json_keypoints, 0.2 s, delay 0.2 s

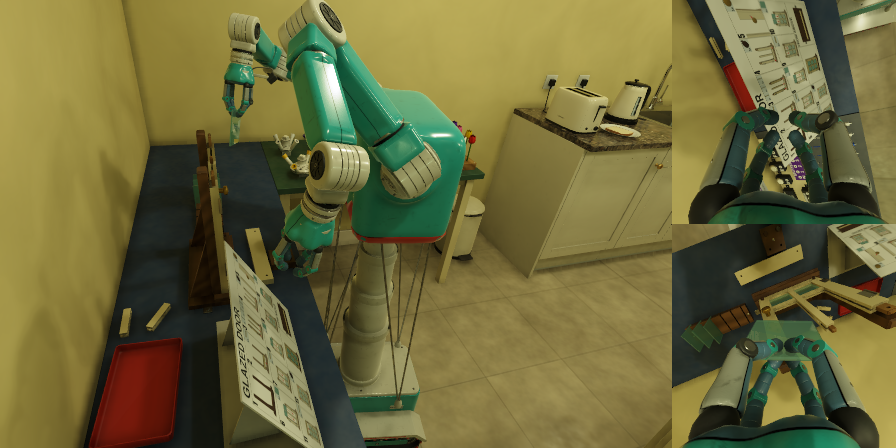R 431 -120 1220, 13 24 -96, 77 59 25, 6, tips 0 -11 123, 10 0 123, 0 9 123, -9 0 123. L 274 441 1140, 30 -15 -94, -81 -56 -17, 19, tips 0 16 123, 17 0 123, 0 -16 123, -17 0 123. Base. Camera 279 992 1585, -11 -83 -55, -99 9 7
{"right": {"points": [415.7, -148.0, 1335.5, 421.4, -127.4, 1216.7, 441.3, -112.2, 1223.1], "thumb": [0.0, -10.5, 122.5], "index": [10.0, 0.0, 122.9], "middle": [0.0, 8.7, 123.1], "ring": [-8.6, 0.0, 123.2]}, "left": {"points": [238.6, 459.7, 1253.0, 258.1, 430.4, 1136.6, 290.2, 452.3, 1143.1], "thumb": [0.0, 16.4, 122.9], "index": [16.7, 0.0, 123.1], "middle": [0.0, -16.4, 122.9], "ring": [-16.9, 0.0, 123.0]}, "base": [0.0, 0.0, 0.000]}

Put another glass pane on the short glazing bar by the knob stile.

{"right": {"points": [462.8, -75.5, 1372.8, 462.1, -74.9, 1252.4, 474.5, -59.3, 1254.1], "thumb": [0.0, -6.3, 120.6], "index": [2.0, -1.0, 119.0], "middle": [0.0, 0.7, 118.6], "ring": [-1.0, -0.5, 119.4]}, "left": {"points": [238.8, 459.8, 1252.7, 258.2, 430.3, 1136.4, 290.3, 452.2, 1142.8], "thumb": [0.0, 16.1, 122.8], "index": [17.6, 0.0, 123.1], "middle": [0.0, -17.1, 123.4], "ring": [-17.0, 0.0, 123.0]}, "base": [0.2, 0.0, 0.000]}
